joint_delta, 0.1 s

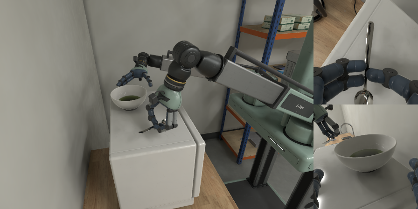R joints 13 102 257 78 -88 17, 769 -95 55, 30 93 -19, 94 -32 -8, 126, tips 0 -75 146, 12 74 147, -12 74 147. L joints 6 117 253 4 -96 117, 733 229 47, 36 -2 -93, 49 -85 21, 0, tips 0 9 128, 12 -8 130, -12 -8 130. Torso joints 704. Camera 815 717 420, -15 -85 -51, -98 19 -3

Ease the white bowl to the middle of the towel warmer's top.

R497497500500504497500t500500500i500500500m500500500 L501500500501502500499t500495498i500505497m500506497
